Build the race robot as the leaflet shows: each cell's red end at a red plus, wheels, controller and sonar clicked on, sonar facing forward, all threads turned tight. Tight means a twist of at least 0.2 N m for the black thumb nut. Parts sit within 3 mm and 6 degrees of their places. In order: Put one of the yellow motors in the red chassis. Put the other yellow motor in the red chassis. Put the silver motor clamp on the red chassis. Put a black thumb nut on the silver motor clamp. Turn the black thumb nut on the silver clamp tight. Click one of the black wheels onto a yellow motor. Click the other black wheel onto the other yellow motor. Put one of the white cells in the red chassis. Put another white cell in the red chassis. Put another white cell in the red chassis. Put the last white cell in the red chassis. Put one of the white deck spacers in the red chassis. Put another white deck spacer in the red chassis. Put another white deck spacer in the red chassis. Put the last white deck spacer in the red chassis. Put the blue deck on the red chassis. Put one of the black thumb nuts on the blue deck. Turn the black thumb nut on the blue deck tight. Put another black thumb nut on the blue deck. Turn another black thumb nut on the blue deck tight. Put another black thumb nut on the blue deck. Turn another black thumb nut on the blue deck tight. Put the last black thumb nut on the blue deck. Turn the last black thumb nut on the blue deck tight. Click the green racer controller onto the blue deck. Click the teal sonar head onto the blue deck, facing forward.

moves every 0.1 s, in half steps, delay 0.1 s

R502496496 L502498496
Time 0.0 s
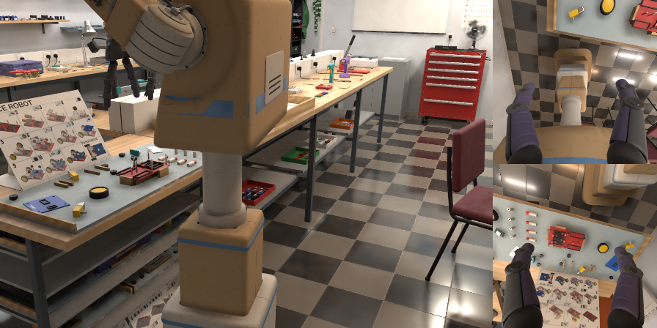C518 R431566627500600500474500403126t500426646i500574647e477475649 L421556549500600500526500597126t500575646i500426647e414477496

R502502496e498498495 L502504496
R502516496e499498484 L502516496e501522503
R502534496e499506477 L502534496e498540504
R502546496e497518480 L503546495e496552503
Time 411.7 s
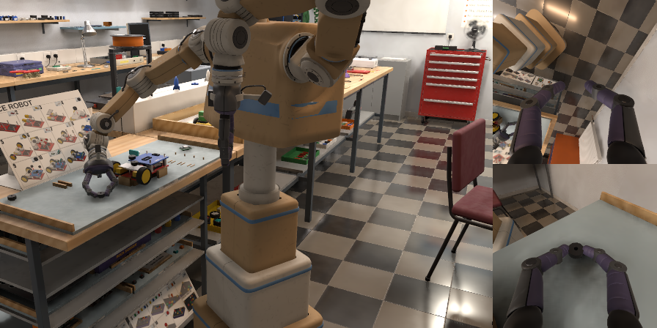C518 R387641592528546416405500468018t500484646i500519646e409563665 L491572478500600500492500400031t500524646i500477647e541490462

R503504499
hold
hold
hold
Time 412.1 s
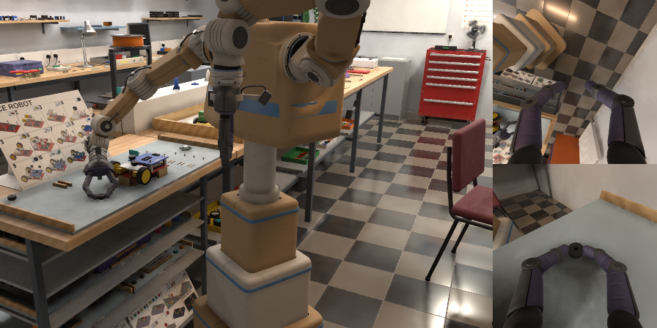C518 R387642592528546416405500468018t500484646i500519646e410565664 L491572478500600500492500400031t500524646i500477647e541490462

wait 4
Rt500505498i500492497
Rt500500499i500499500
Rt500498500i500502500
Rt500496500i500504500
Rt500492500i500507500
Rt500492500
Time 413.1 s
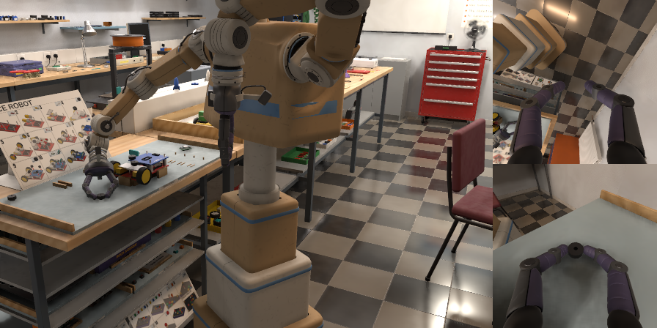C518 R387642592528546416405500468023t500481646i500521646e410565664 L491572478500600500492500400031t500524646i500477647e541490462

Rt500495500i500502500
Rt500499500
R504494497507500504500i500499500
R504492497520500508500
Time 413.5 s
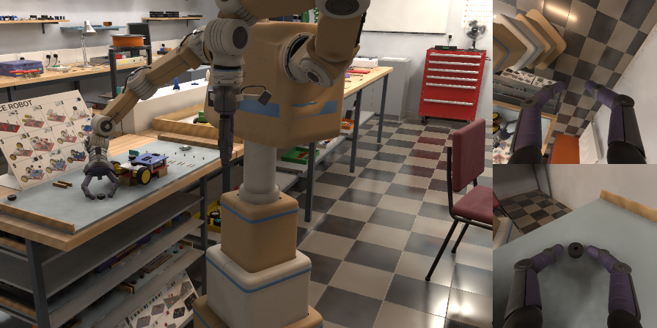C518 R387642592528546416405500468035t500474646i500525646e410565664 L491572478500600500492500400031t500524646i500477647e541490462

R504492497533500510500e482454518
R504490497537500512500
R504492497537500512500
R504492497537498512500
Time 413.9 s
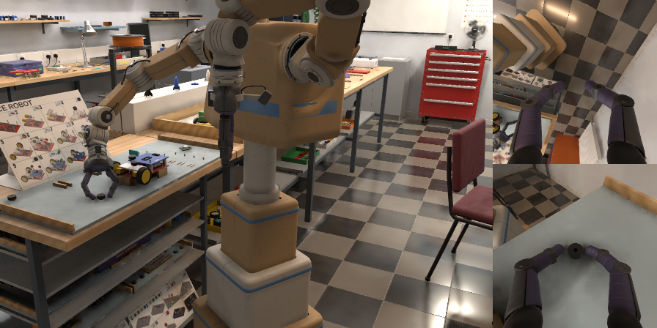C518 R387641591524563426405500469034t500474646i500525646e407557668 L491572478500600500492500400031t500524646i500477647e541490462

R505494496539498511500
R505494496539500511500
R505494496538500513500
R505496496537500512500
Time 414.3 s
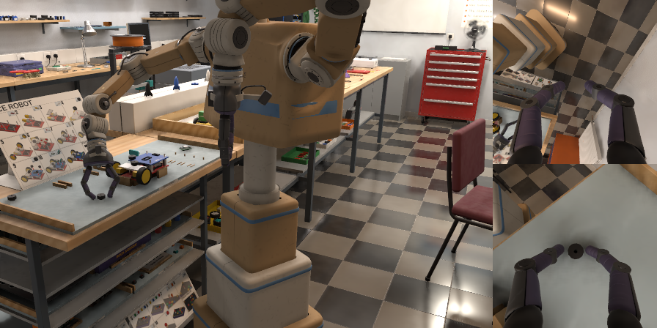C518 R388641591518582446405500468034t500475646i500525646e404551666 L491572478500600500492500400031t500524646i500477647e541490462

R505496496537500512500
R505498496537500512500
R505498496537498512500
R505498496538498513500i500501501
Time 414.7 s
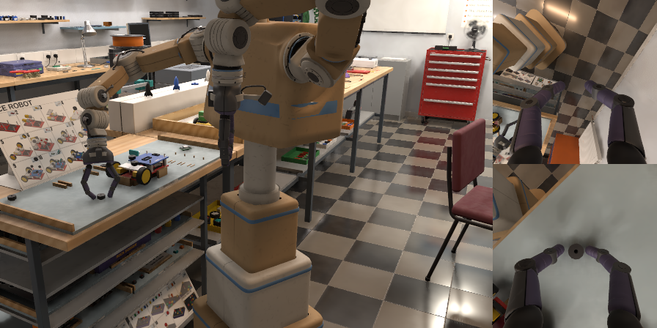C518 R388641591510594468405500468033t500475646i500525646e400549657 L491572478500600500492500400031t500524646i500477647e541490462

R505498496537500512500e486488414
R505498494537500512500t500499501
R505498496529500508500
hold
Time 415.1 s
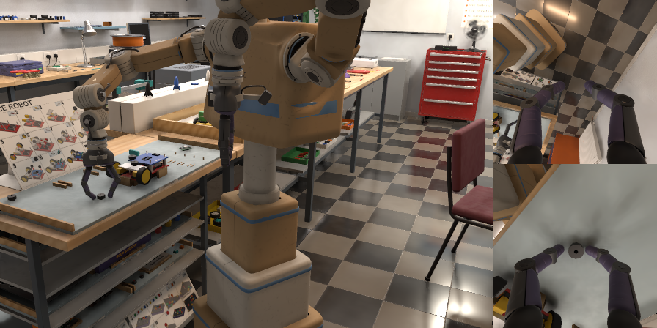C518 R388641591502600494405500468034t500474646i500525647e398547641 L491572478500600500492500400031t500524646i500477647e541490462

Rt500500499
hold
R502498501500500500500
R502498501
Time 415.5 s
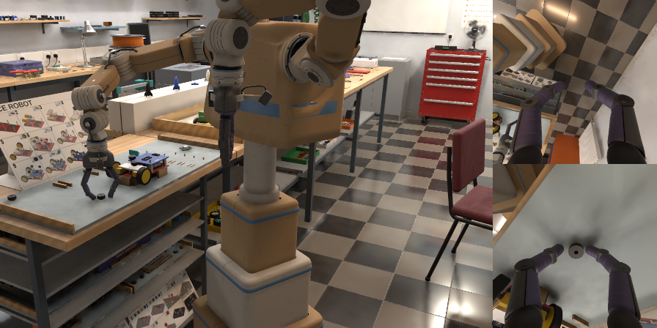C518 R388641590500600500405500468035t500474646i500525647e398546637 L491572478500600500492500400031t500524646i500477647e541490462

hold
Ri500501500
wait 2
R498498504
R497500505499500502500
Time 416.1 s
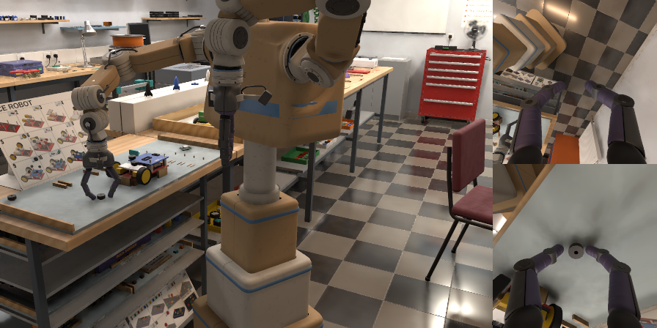C518 R388641590500600500405500468035t500474646i500525647e398547636 L491572478500600500492500400031t500524646i500477647e541490462

R497500505
Ri500501500
R501498503
hold
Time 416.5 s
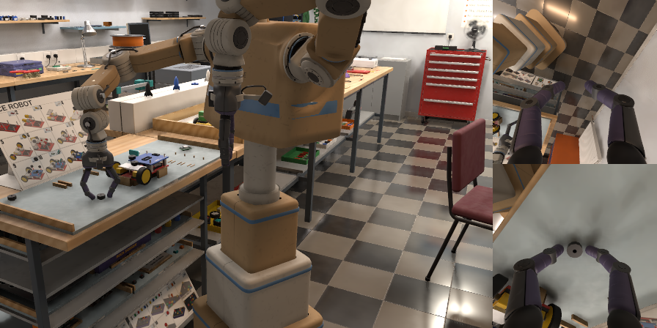C518 R387641591499600500405499468034t500474646i500525646e398547637 L491572478500600500492500400031t500524646i500477647e541490462

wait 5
Rt500504500i500496500
hold
Ri500495500
Rt500504500i500495500
Rt500504500i500496500
Ri500496500
